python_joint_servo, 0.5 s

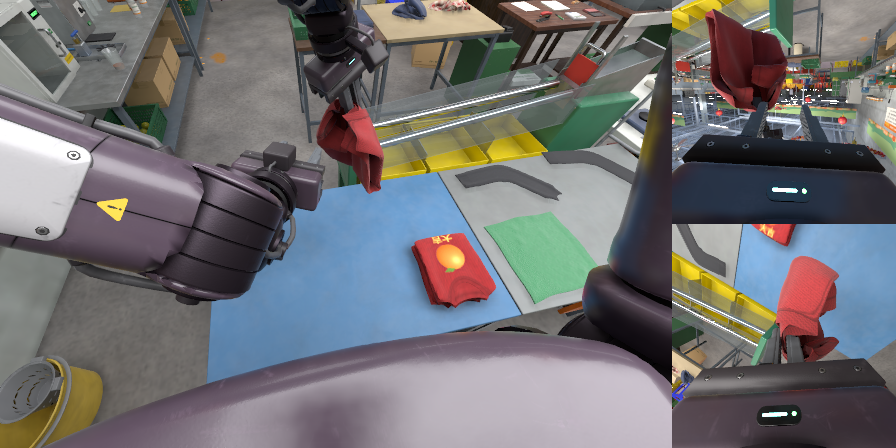R joints 142 5 -136 84 -75 39 121, 557 -145 493, 17 -30 -94, -46 82 -34, 7. L joints 146 9 -118 138 -58 -44 14, 458 -29 491, 88 -36 -31, 40 91 8, 46. Torso joints 874. Base. Camera 125 -16 773, 54 -12 -83, -22 -98 0
right.servo_j([2.480, 0.081, -2.371, 1.461, -1.310, 0.686, 2.111])
right.gripper.move(0.007)
left.servo_j([2.543, 0.150, -2.064, 2.411, -1.012, -0.773, 0.248])
left.gripper.move(0.046)
torso.move(0.874)
base.move(0.000, 0.000, 0.000)

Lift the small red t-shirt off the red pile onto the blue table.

right.servo_j([2.481, 0.081, -2.370, 1.462, -1.311, 0.687, 2.113])
left.servo_j([2.461, -0.075, -2.098, 2.229, -1.154, -0.816, 0.302])
